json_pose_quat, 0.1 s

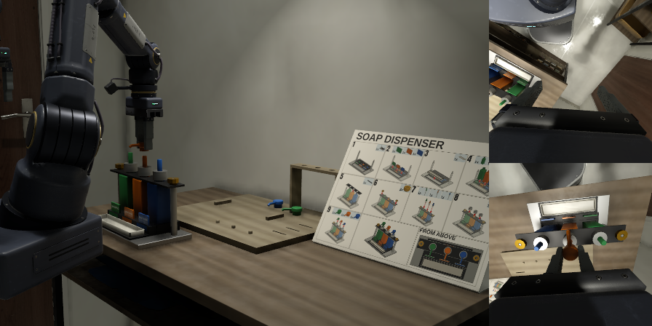R 463 -124 1002, -1 0 -100, 48 88 0, 28. L 311 231 1123, 0 0 -100, 0 100 0, 110. Base. Camera -790 -903 1192, 92 37 -16, 37 -93 0
{"right": {"position": [0.463, -0.124, 1.002], "rotation": [0.005, -0.249, -0.969, -0.001], "gripper": 0.028}, "left": {"position": [0.311, 0.231, 1.123], "rotation": [0.001, 0.000, -1.000, 0.000], "gripper": 0.110}, "base": [0.000, 0.000, 0.000]}

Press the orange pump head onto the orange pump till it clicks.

{"right": {"position": [0.461, -0.126, 0.998], "gripper": 0.019}, "left": {"rotation": [0.000, 0.000, -1.000, 0.000]}}
